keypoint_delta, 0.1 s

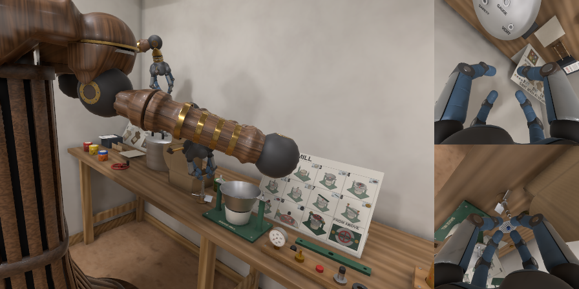R -27 379 977, 23 93 29, 54 -37 76, 29, tips 0 -24 179, 25 0 179, 0 25 179, -25 0 179. L -330 76 1565, 13 94 31, -64 32 -70, 69, tips 0 45 179, 45 0 179, 0 -44 179, -44 0 178. Base. Camera 1304, 2 25 97, 100 -8 0

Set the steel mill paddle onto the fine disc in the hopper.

R500501502502499504498502497t500500500i499500500m500500499r500500499 L500500500503499503498502497t500500500i500500500m500500500r500500500 B500500500
